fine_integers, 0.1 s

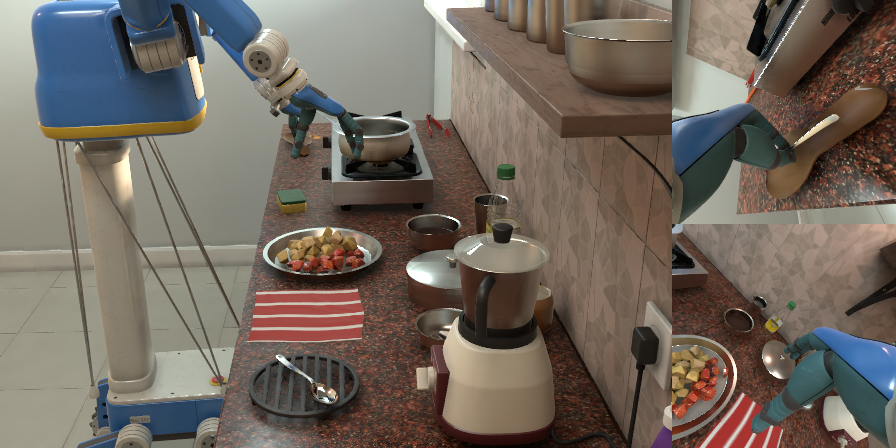R 401 -462 289, 0 0 -100, 100 0 0, 96, tips 15 -12 123, 21 106 124, 4 106 125. L 392 583 30, -7 29 -96, -97 -26 0, 0, tips 14 -41 125, 17 -52 126, 6 -43 69. Base. Camera 288 -1967 736, 8 93 -37, 100 -10 -3
40108,-46199,28861,-22211,-22192,7,9600,1501,-1199,12308,2122,10561,12426,403,10631,12533,39223,58250,3015,-23300,17873,3512,0,1377,-4113,12487,1656,-5159,12567,630,-4348,6855,0,0,0

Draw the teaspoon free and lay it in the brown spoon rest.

40107,-46196,28868,-22209,-22191,5,9600,1500,-1198,12309,2123,10560,12426,403,10630,12534,39170,58288,3363,-23297,17872,3511,746,1477,-2813,12487,1456,-6559,12567,630,-4362,7275,1,13,1
